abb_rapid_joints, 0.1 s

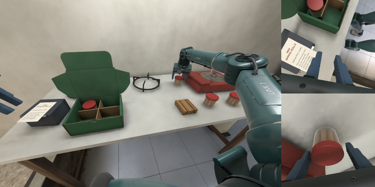R joints 106 45 -118 44 -81 70 -145, 631 -519 50, 28 -20 -94, 60 80 1, 76. L joints 106 62 -81 95 -61 99 -50, 439 273 178, -1 -38 -92, -100 0 1, 28. Torso joints 249. Base. Head -19 36. Camera 112 -29 373, 77 -27 -58, -33 -94 0
T_ROB_R: MoveAbsJ [105.6,44.8,-118.2,43.9,-81.3,69.6,-144.7], vmax, fine, tool0;
T_ROB_R: g_MoveTo 76.2;
T_ROB_L: MoveAbsJ [106.5,62.4,-81.3,94.8,-61.0,98.9,-49.7], vmax, fine, tool0;
T_ROB_L: g_MoveTo 28.2;
Set_torso [249.0];
Set_base [0.0,0.0,0.0];
Set_head [-19.2,35.6];

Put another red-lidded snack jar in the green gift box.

T_ROB_R: MoveAbsJ [105.6,44.7,-118.2,43.8,-81.4,69.7,-144.1], vmax, fine, tool0;
T_ROB_R: g_MoveTo 36.2;
Set_base [-0.2,-0.2,0.0];
